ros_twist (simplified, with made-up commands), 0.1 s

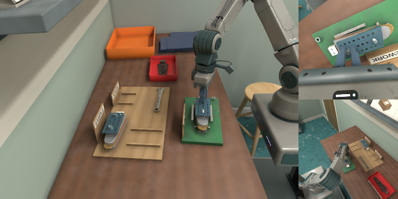R 418 61 81, 0 0 -100, 38 93 0, 13. Base. Camera 525 822 617, 11 -81 -58, -99 -8 -7

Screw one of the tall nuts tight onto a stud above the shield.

twist: {linear: {x: -0.003, y: -0.007, z: 0.000}, angular: {x: 0.00, y: 0.00, z: -2.10}}
gripper: {position: 0.007}
cmd_vel: {linear: {x: 0.000, y: 0.000}, angular: {z: 0.00}}
